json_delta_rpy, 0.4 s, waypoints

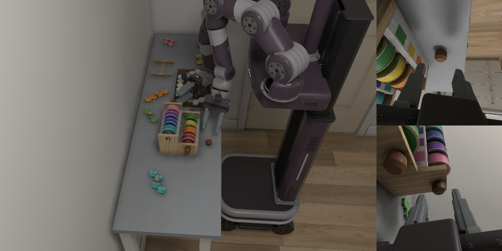R 417 25 98, 59 81 5, -9 0 100, 40. L 280 157 70, 17 55 -81, -95 31 1, 46. Base. Camera 310 1069 1106, 5 -66 -75, -100 -7 0

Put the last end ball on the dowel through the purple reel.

{"right": {"position": {"x": 0.5, "y": 1.4, "z": -0.5}}, "left": {"position": {"x": 7.8, "y": 30.2, "z": -50.1}, "rotation": {"roll": 0.6, "pitch": 0.2, "yaw": 0.6}}, "base": {"forward": 0.0, "left": 0.1, "turn_left": 0.0}}
